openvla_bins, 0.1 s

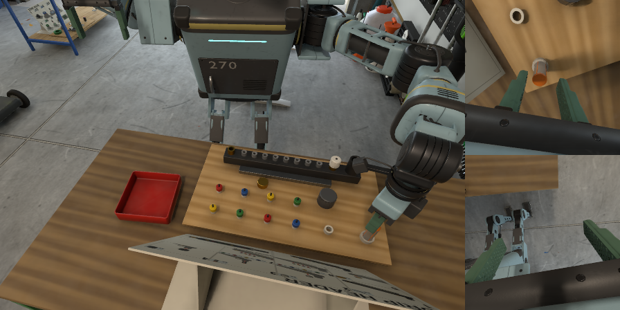R -342 -321 708, 1 67 74, -100 -4 5, 110. L 321 143 592, 1 67 74, 74 -50 45, 42. Base. Camera 629, -1 -67 -74

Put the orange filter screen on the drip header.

128 128 128 128 128 128 255 128 129 128 128 128 128 98 128 128 128
